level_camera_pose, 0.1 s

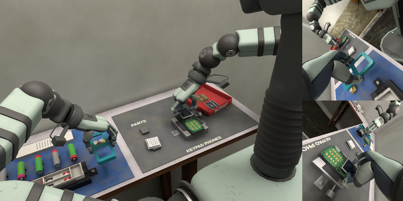R 71 524 669, -3 100 -1, -90 -3 -44, 21, tips 14 16 91, 14 62 92, 5 37 55, -8 36 48. L -176 489 501, 0 100 -1, -91 -1 -43, 46, tips 13 -9 105, 17 -67 105, 3 -68 106, -11 -68 102. Base. Camera 569, -5 57 82, 100 8 0
R518631417497600499410497456021t500500500i500500500m500500500r500500500 L456622375500600499409499457046t500500500i500500500m500500500r500500500 B500500500

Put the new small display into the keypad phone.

R518631417497600499410497456006t500503499i501496498 L456622375500600499410500457031t500485498i500507499m500505499r500502500
